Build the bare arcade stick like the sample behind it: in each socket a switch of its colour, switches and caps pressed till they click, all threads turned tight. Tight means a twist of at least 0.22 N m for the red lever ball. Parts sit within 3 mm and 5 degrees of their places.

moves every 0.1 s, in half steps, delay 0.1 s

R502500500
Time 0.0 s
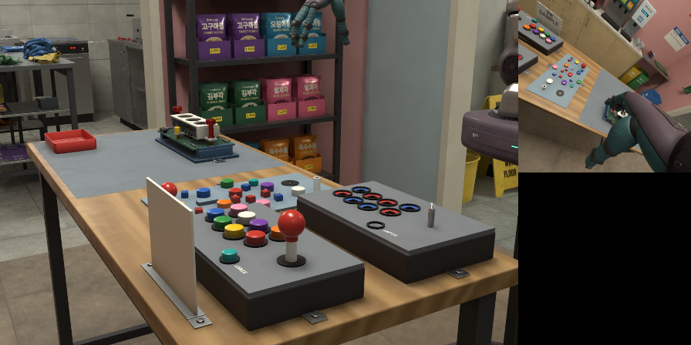C517 R534525590500600500407500463096t515488623i521606624m504606625r487607622l472604602e631449559

Rm500498500
Ri498500500m500481499r500489501l500498501
Ri496500500m500456485r500458494l502476507
Ri495500500m502445462r502437467l506446496
Rm502460456r503450448l507439468
Ri498500500l505462455
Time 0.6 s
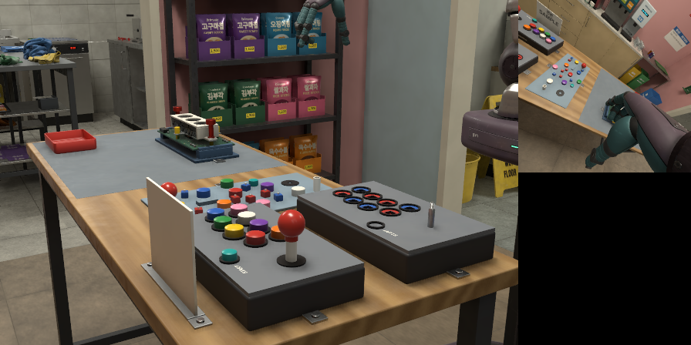C517 R535525590500600500407500463076t515488623i517605624m505552599r488550602l476562605e631449559

Rl501489465
Rm500499494l500500486
Rt500501500i500499500m500500495r500501495l500501494
R493506491t500512501i500489501
R481518475t500514501i500487501
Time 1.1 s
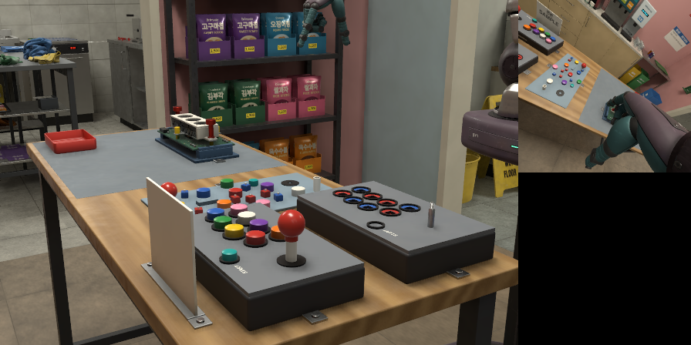C517 R535525590500600500407500463070t515489623i515604624m506544575r490540568l478538561e631449559

R468532455t500513499i500485495r500500499
R459542437t500511493i500486487
R455550423500502500500t500513485i500488484
R450558412t501513491i500496499l500500499
R451562404t500514496i501490498m501500498r500500497l501501498
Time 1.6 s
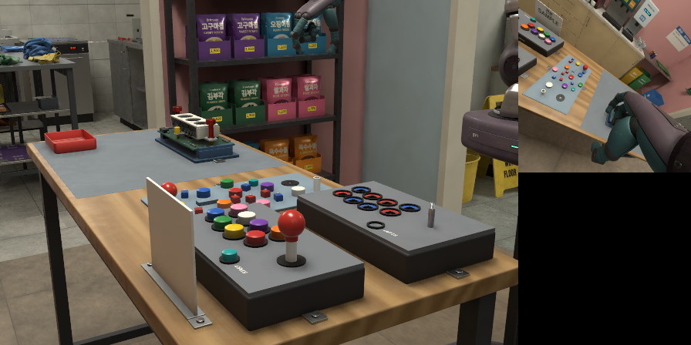C517 R527533579501600500407501463034t516513614i516579611m506544574r490540566l478539560e627450562

R452562400t500501494i500499495m501500500r499500500l501500500
R456562397500502502500t500505496i501493495m500500499r500500499l500500499
R461562395t501512495i502489497m500500497r500500497l500500498
R467558396t500496498i500503499m500500501r500500501l500500501
R472556401i499508498m500500502
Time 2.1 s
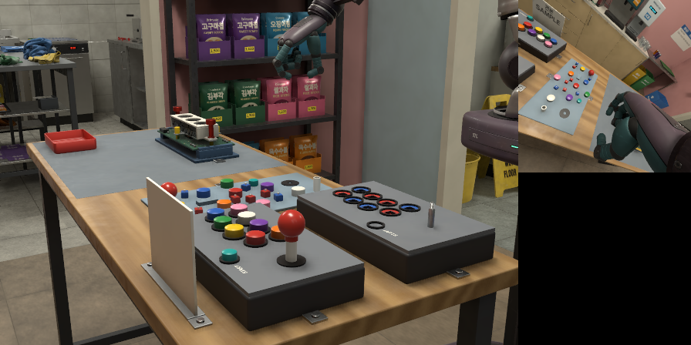C517 R517546558501600500407500464015t516526608i517568609m506544572r490540563l479539558e617452565

R479548410r500500502
R483540423
R490528446
R494516469
hold
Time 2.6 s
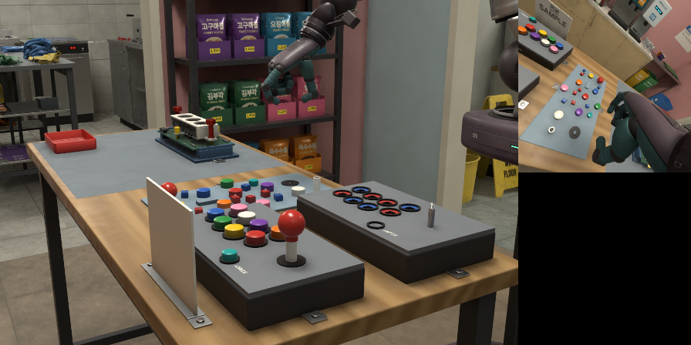C517 R513555542500600500407500464031t516515607i516578607m506544574r490540566l479539560e610454563

hold
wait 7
R504498503
hold
hold
R504498503500502500500
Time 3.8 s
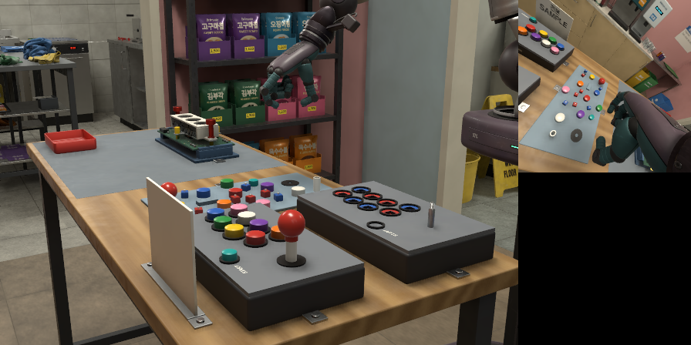C517 R513556541500600500407500464031t516515607i516578607m506544574r490540566l479539560e609454563

hold
R502498500
R502498500
hold
hold
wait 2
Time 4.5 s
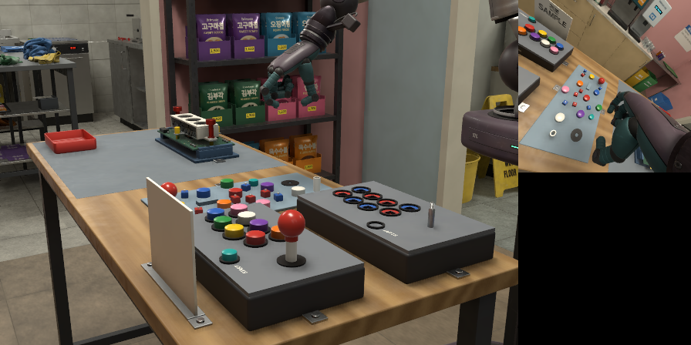C517 R513556541500600500406500465031t516515607i516578607m506544574r490540566l479539560e610454563

R502500500
R502508500e499508504
R502520500e499522504
R502536502e500538502
R502550500e498550502
R502564500e493556503
R502562500e495556503
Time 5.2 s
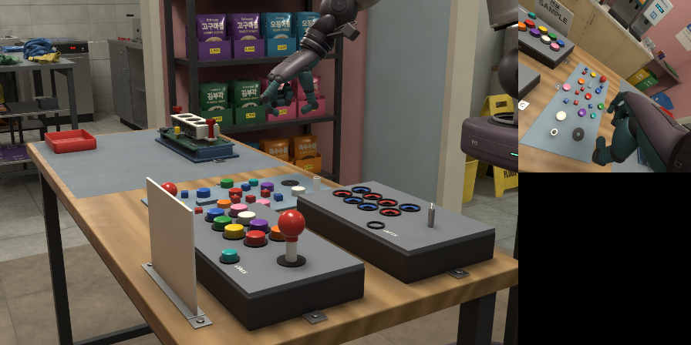C517 R513562541500600500406500465031t516515607i516578607m506544574r490540566l479539560e609461563

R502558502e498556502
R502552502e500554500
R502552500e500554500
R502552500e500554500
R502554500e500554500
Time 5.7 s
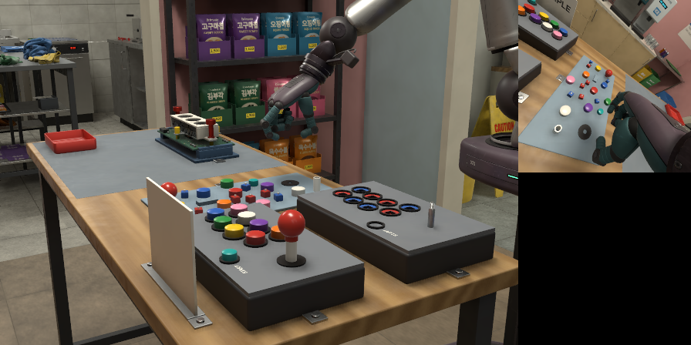C517 R513574541500600500406500465031t516515607i516578607m506544574r490540566l479539560e609472564

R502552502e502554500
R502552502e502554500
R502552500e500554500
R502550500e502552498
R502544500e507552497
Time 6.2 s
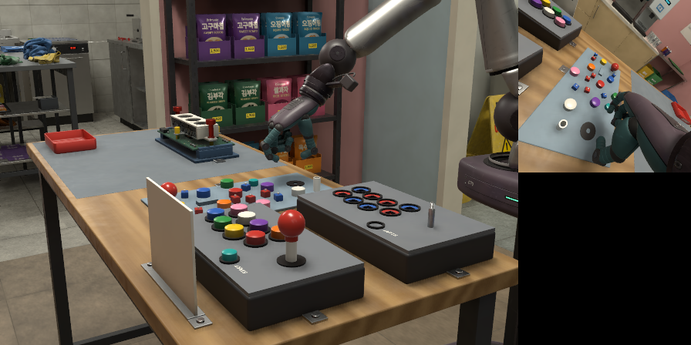C517 R513586541500600500406500465031t516515607i516578607m506544574r490540566l479539560e609484564

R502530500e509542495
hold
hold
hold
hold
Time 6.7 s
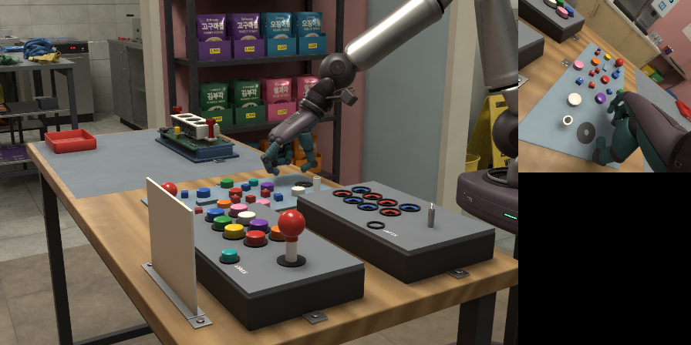C517 R513590541500600500406500465031t516515607i516578607m506544574r490540566l479539560e610489563

R515492496
R527486492
R538494487
R540508488500498500500
R530512490
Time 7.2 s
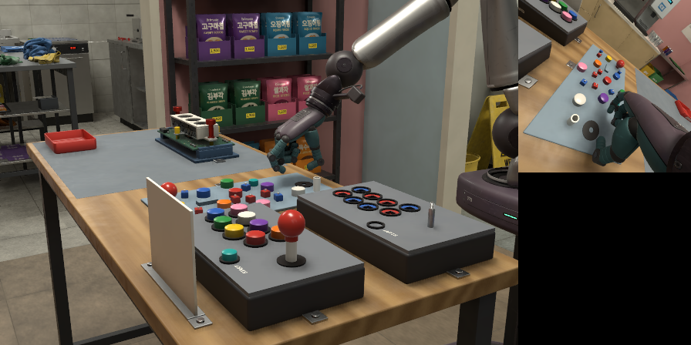C517 R518590539500600500406500465031t516515607i516578607m506544574r490540566l479539560e614487561

R517508494
hold
hold
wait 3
R502516502
R502530502
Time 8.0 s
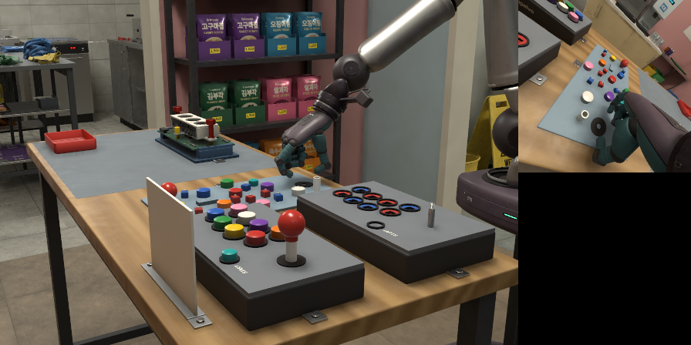C517 R520591538500600500407500464031t516515607i516578607m506544574r490540566l479539560e615487561

R502534502
R502526500
R502514500
hold
hold
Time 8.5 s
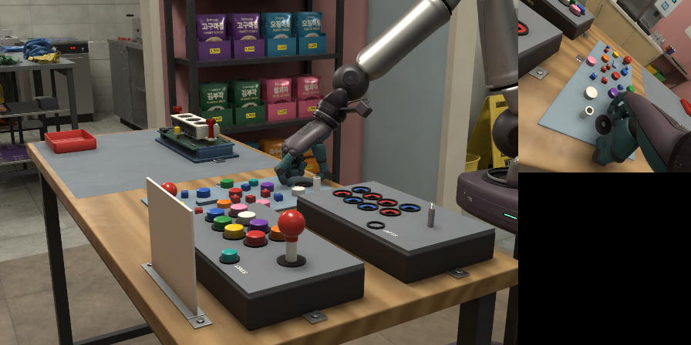C517 R520596539500600500407500464030t516516607i516578607m506544574r490540566l479539560e612488563

Rt501504499i501495500
Rt501505499
Ri501495500
Rt500504500i500496501
Ri500496501
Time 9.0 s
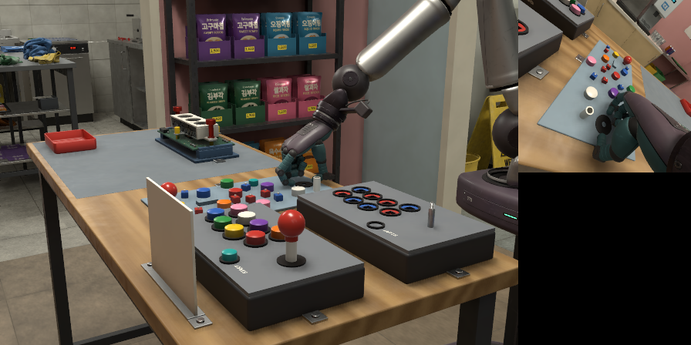C517 R520596538500600500407500464023t516521606i517573607m506544574r490540566l479539560e611488563

Ri500496501
R502502502t501502500i501496500
Ri500500501
Ri500498500m500500499l500500499
Rt500503499i500497499m500500497r500500497l501500497
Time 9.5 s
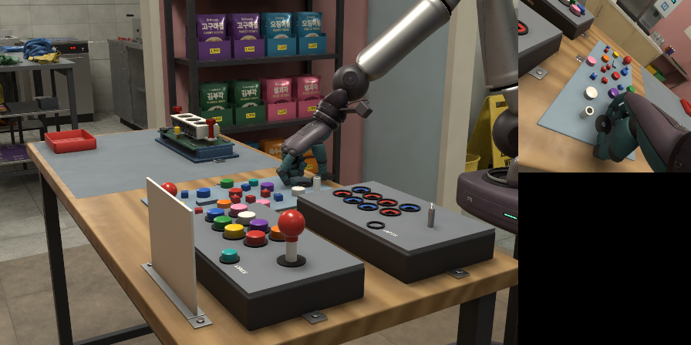C517 R520596538500600500407500464020t517522607i517570607m506544574r490540566l479539560e611488563

hold
Rt500504499i501495499m500500497r500500497l501501497
Rm500500497r500500497l501500497
Rm500500497
Rm500500497r500500497l500500498
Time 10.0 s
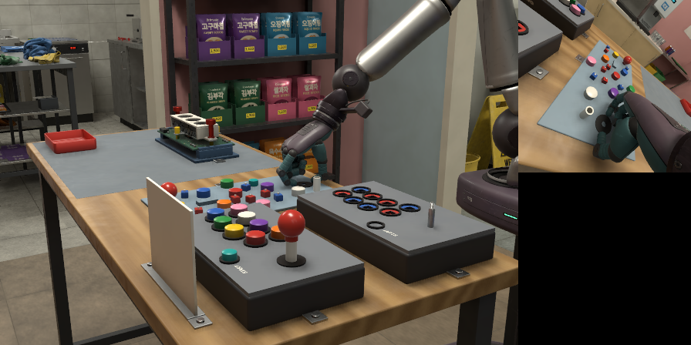C517 R520596539500600500407500464019t517522607i517570607m506544569r490540561l479539555e611488563

hold
Rm500500497r500501498l500501498
R502498500
R502492500
R505474495m500501499r499501499l500501499
R511446481
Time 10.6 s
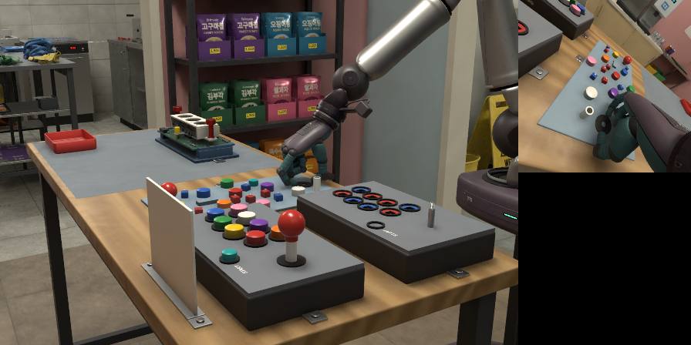C517 R520596538500600500407500464019t517522607i517570608m506544565r490541559l479540553e612488563

R523432455
R537436425
R547450398
R553462382
R556468377
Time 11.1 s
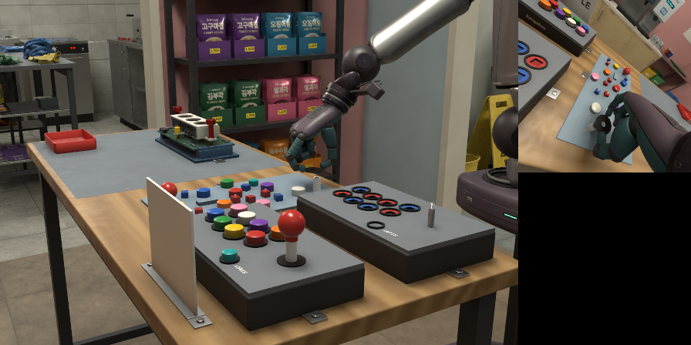C517 R525584525500600500407500464020t517522607i517570608m506545565r490541558l478541552e624485554

R559470375
R559472375
R559474373
R557474373
R557476373
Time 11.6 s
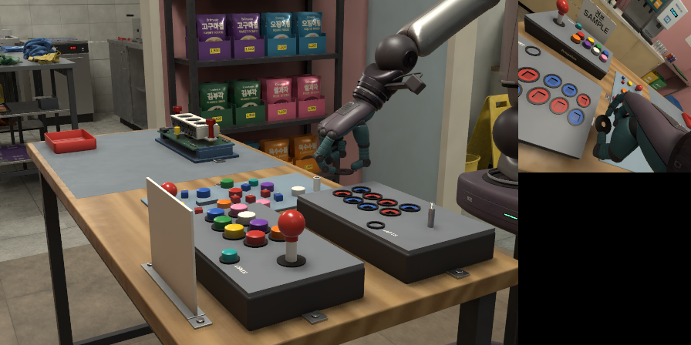C517 R537579499500600500407500464020t517522607i517570608m506545565r490541558l478541552e629484550

R557476373
R559480375498502500500
R557480373
R557482373
R556484379
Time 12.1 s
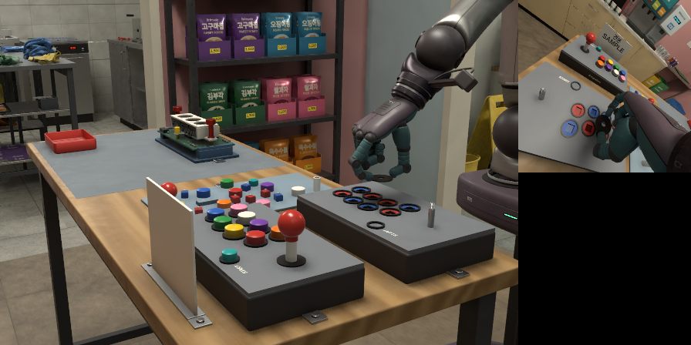C517 R549574473500600500407500464020t517522607i517570608m506545565r490541558l478541552e624485546

R553488388
R546494406
R536502422
R526506447
R514506472
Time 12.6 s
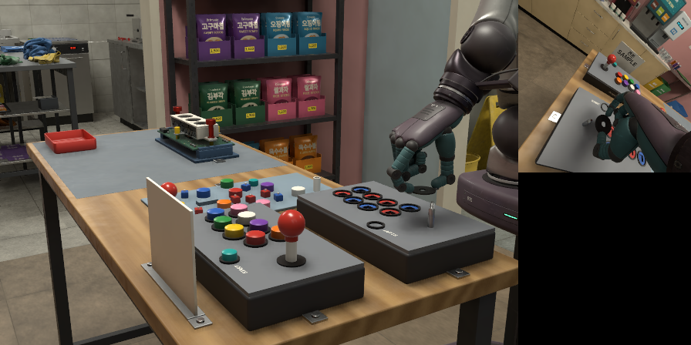C517 R558573451500600500406500465020t517522607i517570608m506545565r490541558l478541552e617487538

R507502491
hold
hold
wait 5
R499498504
hold
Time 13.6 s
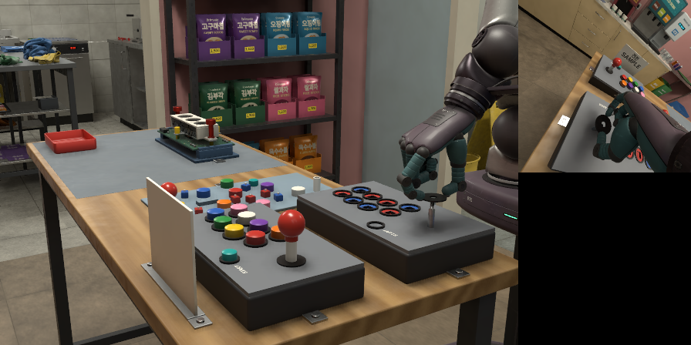C517 R559574449500600500407500464020t517522607i517570608m506545565r490541558l478541552e617487537

Rt499504498r500501499
hold
hold
hold
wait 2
R502500502
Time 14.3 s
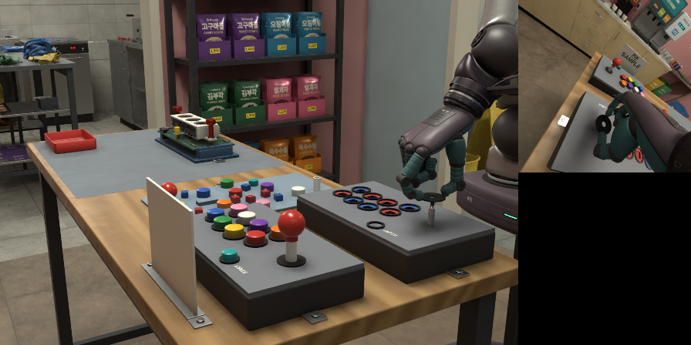C517 R559574449500600500407500464020t516523607i517570608m506545565r490542557l478541552e617487537

R504502501
R504506501
R502510500
R502516502
R502522502
R502532502e483504491
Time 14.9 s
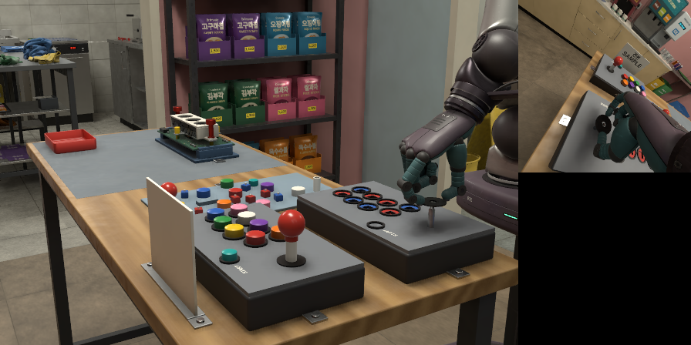C517 R559576449500600500407500465020t516523607i517570608m506545565r490542557l478541552e616488536

R500538502
R500542502
R502542502
R502530502
Rt500501500i501496498r500500501l500500501
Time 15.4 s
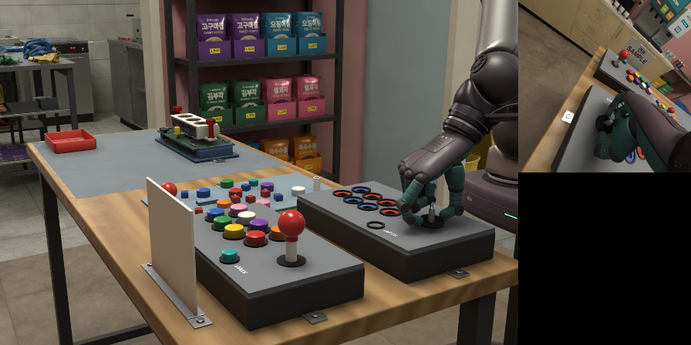C517 R559585449500600500407500464019t516523606i517570608m506545565r490542557l478541552e613489533

Rm500499502r500500502
Rl500499502
Ri500497499m500500502r500499502
Rm500500502
Rt500501500i500498500m500500501
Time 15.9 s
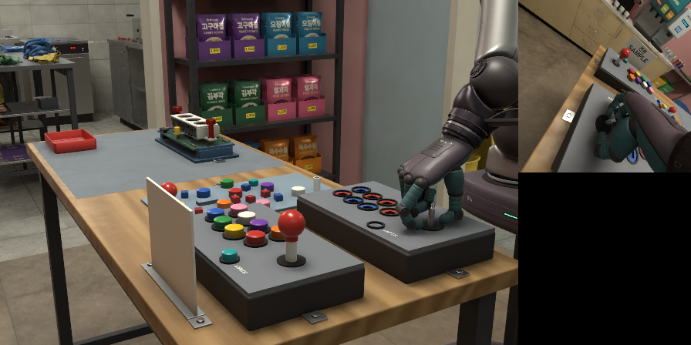C517 R559585449500600500407500465019t516523607i517570607m506544566r490541560l478540554e613489533

Rt499500500i501500500m500500499r500501499l500501499
R502496502t500498500i500502500m500500499
R502490500t500495500i500505500
R502466502t499493500i499508500m500500502r500499501l500500501
R500428502t500495500i499506500m500500503r500500502l500500502
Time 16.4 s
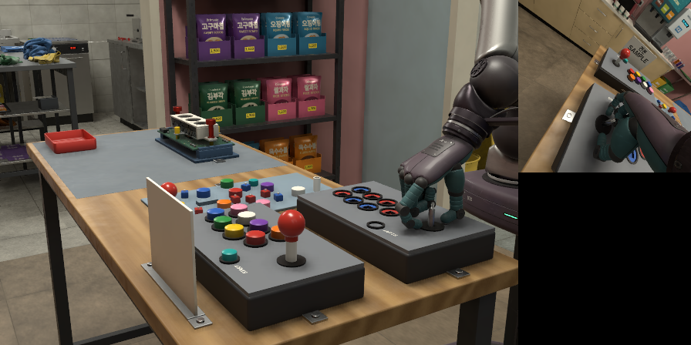C517 R559584449500600500407500464026t516518607i517575608m506544566r490542559l478541553e613489534

R500416502m500500504r500501503l501498505
R502438502m500500507r500500503
R502470502502500500500
Rr500500502l500500502
Rm500500501r500500502
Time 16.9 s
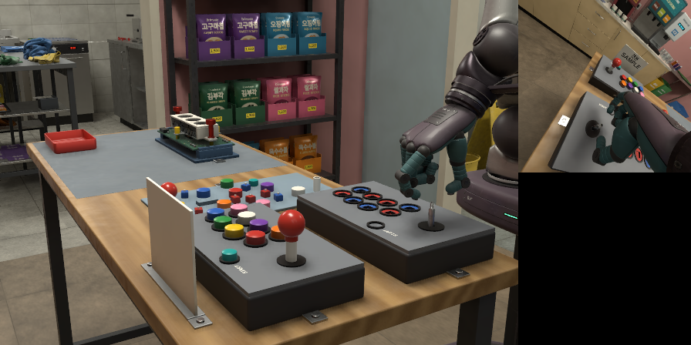C517 R559573449500600500406500465030t516516607i516578608m506544574r490542563l478539558e616487537

hold
R499498504t501504500i500495500r500498502
R486488510499492504500t501505499
R469482518501480506500i500495500r500499501l501500500
R441484532503468508500t500504500i500497500
R417494543505460509500t500501500
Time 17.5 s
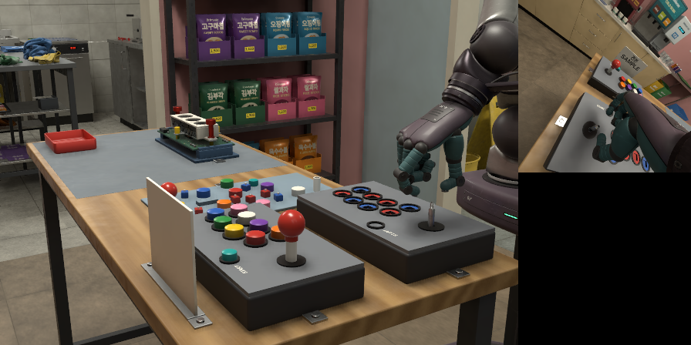C517 R556571450498600501409498459022t517521606i517572608m506544574r490540566l479539559e616487539

R397504554506456511500t500507498i501491497m500500498r500500498l500500498
R388510559506454513500t500500499i500497499m500499500r500500499l500499500
R384512560506454513500t500500501i500502501m500500501r500500501l500500501
R384514560506454513500r500500501e422524547
R382516562506454513500t500499501
